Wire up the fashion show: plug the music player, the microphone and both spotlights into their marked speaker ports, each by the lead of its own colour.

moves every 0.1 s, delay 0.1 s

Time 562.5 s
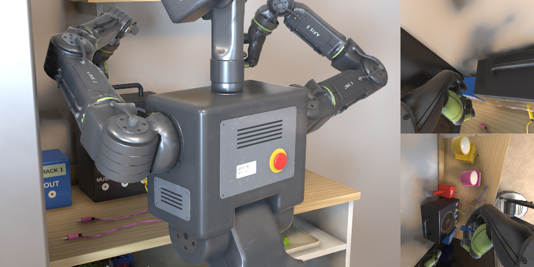C515 R511556650407532517535591523000t518534607i519554608m507545562r490544555l478542550e602566634 L425581654504600503590498456011t517472606i518434608m506456575r490460566l479461560e430545566

R457516476502499492500t502518489i504481486e468469516
R457517476502499492500t501514492i503485489e462468515
R457517476502499492500t501515491i503484488e457468514
R458517476502499493500t501518489i504482486e452470511
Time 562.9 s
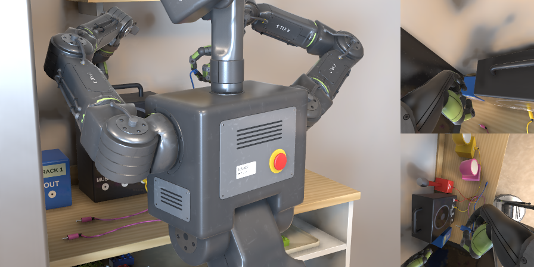C515 R490565639412544517547584527000t518534607i519554608m507545563r490544555l478542550e588551640 L425581653504600503590498456011t517472606i518434608m506456575r490460566l479461560e430545566

R459519476501499493500t501514492i503485489m500500499e449473508
R460520477501499492500t501516490i503483487
R462519479502499492500t501515491i503484488
R465519480502500492500
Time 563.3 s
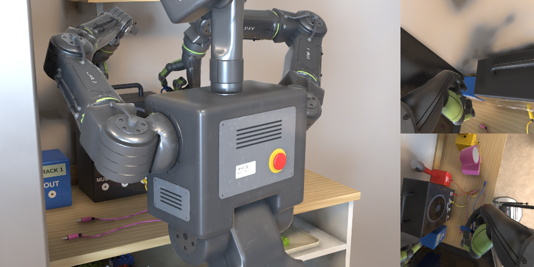C515 R472574629417554517556577529000t518534607i519554608m507545562r490544555l478542550e565538644 L425581653504600503590498456011t517472606i518434608m506456575r490460566l479461560e430545566

R470519482502500493500t501513492i503485489
R474516485502499493500m500500501
R480513489502499492500
R486509491502499493500e473494493
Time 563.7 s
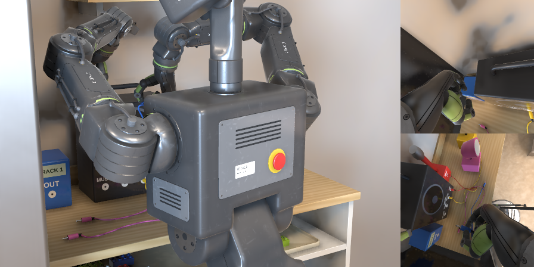C515 R459583622424562519565569532000t518534607i519554608m507545562r490544555l478542550e543533642 L425581653504600503590498456011t517472606i518434608m506456575r490460566l479461560e430545566

R493505494501499496500
hold
R500499499
hold
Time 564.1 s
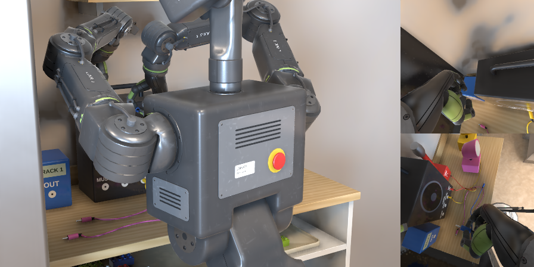C515 R457585621427566519568565533000t518534607i519554608m507545563r490544555l478542550e536531640 L425581653504600503590498456011t517472606i518434608m506456575r490460566l479461560e430545566

hold
hold
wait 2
R499505500500500498500
R497512503501500495500
